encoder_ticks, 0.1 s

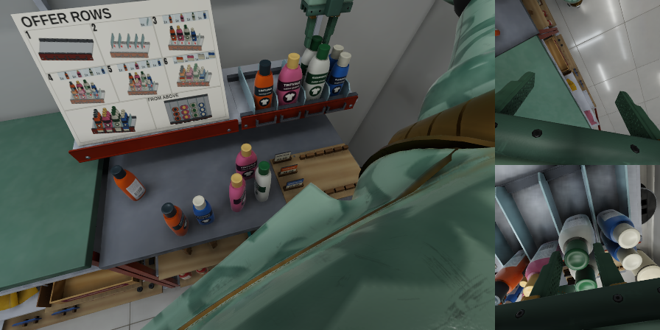R joints 118 75 -115 72 -120 111 -12, 427 -589 1142, 0 0 -100, -48 -88 0, 42. L joints 168 67 -131 108 -113 142 -173, 325 379 1350, 1 1 -100, -43 90 0, 110. Torso joints 430. Base. Head -41 56. Camera 91 -47 1455, 42 -36 -83, -66 -75 0
3390,2904,740,2866,687,3307,1913,42,3959,2807,554,3281,764,3667,82,110,430,0,0,2048,1580,2691

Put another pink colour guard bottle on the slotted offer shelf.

3431,2897,739,2865,655,3366,1884,42,3959,2807,554,3281,764,3667,82,110,430,0,0,2048,1581,2691
